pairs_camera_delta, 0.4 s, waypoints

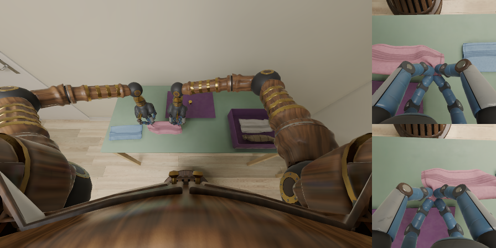R -64 -16 910, -7 62 79, -72 -58 39, 11, tips 0 -17 176, 13 -2 174, -1 14 174, -13 1 173. L -264 -16 910, 7 62 78, -71 58 -39, 9, tips 0 16 175, 11 -1 172, 1 -13 173, -11 -1 172. Base. Head 0 62. Camera 1785, 0 -46 -89

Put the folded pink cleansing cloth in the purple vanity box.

R: position x=+134 y=-17 z=-62 rotation rx=-1.9 ry=+0.0 rz=+0.2 grip=-11 thumb thumb_x=+0 thumb_y=+13 thumb_z=-8 index index_x=-19 index_y=+1 index_z=-12 middle middle_x=+1 middle_y=-18 middle_z=-11 ring ring_x=+18 ring_y=-1 ring_z=-11 | L: position x=+134 y=-17 z=-63 rotation rx=-1.8 ry=+0.3 rz=+0.0 grip=-9 thumb thumb_x=+0 thumb_y=-12 thumb_z=-7 index index_x=-14 index_y=+0 index_z=-10 middle middle_x=+0 middle_y=+16 middle_z=-10 ring ring_x=+15 ring_y=+1 ring_z=-9 | base forward=+0 left=+0 turn_left=+0.0 | head pan=+0.1 tilt=+0.0
